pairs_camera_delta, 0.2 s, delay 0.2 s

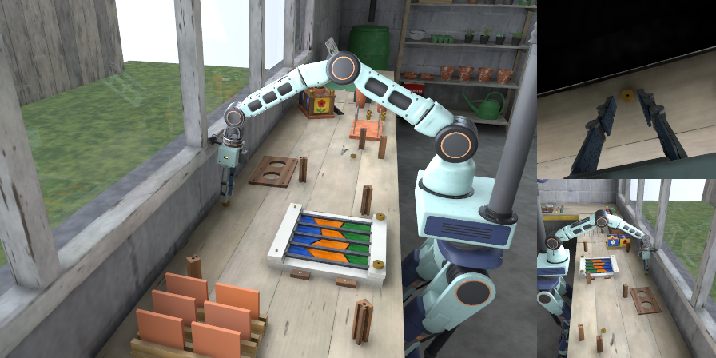R -142 46 1413, -15 87 46, 25 -42 87, 42. Base. Camera 708, 1 -90 -43

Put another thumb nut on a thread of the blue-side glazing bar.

position x=-1 y=+20 z=+12 rotation rx=+0.0 ry=+0.0 rz=+0.1 | base forward=+0 left=+0 turn_left=+0.0
